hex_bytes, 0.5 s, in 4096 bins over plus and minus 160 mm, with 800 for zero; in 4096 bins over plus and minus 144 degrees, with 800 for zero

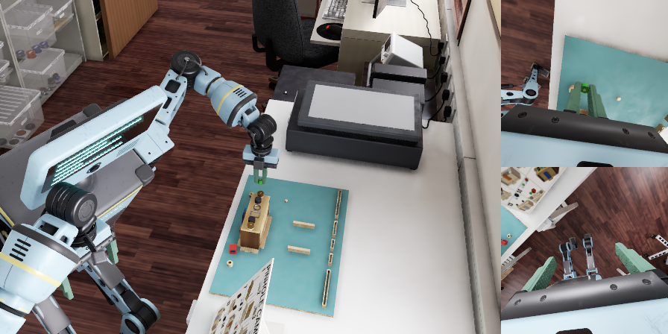R -326 924 732, 0 100 0, -62 0 -79, 110. L 48 1194 1347, 0 100 0, 98 0 -21, 14. Base. Camera 1257, 1 65 76, 100 -1 0

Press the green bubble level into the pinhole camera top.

80080080080080080000042D8854BB7FE801807FFF800800800
